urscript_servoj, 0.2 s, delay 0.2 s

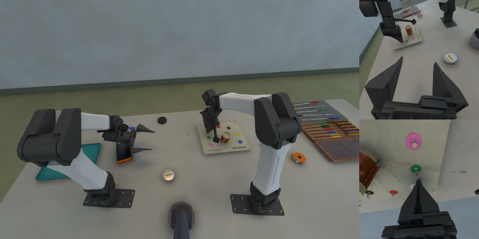R joints 24 21 101 42 90 11, 405 -134 25, 26 12 -96, -25 97 5, 1. L joints -6 -1 141 45 19 58, 265 146 129, 6 -94 -33, -90 9 -42, 75. Camera -81 3 645, 68 3 -73, 4 -100 0
servoj([0.4252, 0.3739, 1.7573, 0.7254, 1.5694, 0.1834]) # right
rq_move(253) # right
servoj([-0.0981, -0.0150, 2.4524, 0.7936, 0.3359, 1.0130]) # left
rq_move(0) # left

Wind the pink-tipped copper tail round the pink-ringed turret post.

servoj([0.4277, 0.3739, 1.7344, 0.7615, 1.5696, 0.1643]) # right
rq_move(255) # right
